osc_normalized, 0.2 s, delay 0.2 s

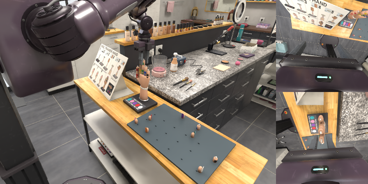R 578 -16 1112, 0 0 -100, 99 -12 0, 29. L 443 246 1278, 0 0 -100, 0 -100 0, 110. Base. Camera -81 -623 1437, 61 61 -51, 71 -71 1

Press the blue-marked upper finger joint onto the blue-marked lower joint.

[0.008, -0.204, 0.112, -0.004, -0.002, -0.171, 0.48, -0.002, 0.005, 0.000, 0.000, 0.000, 0.000, -1.00, 0.000, 0.000, 0.000]
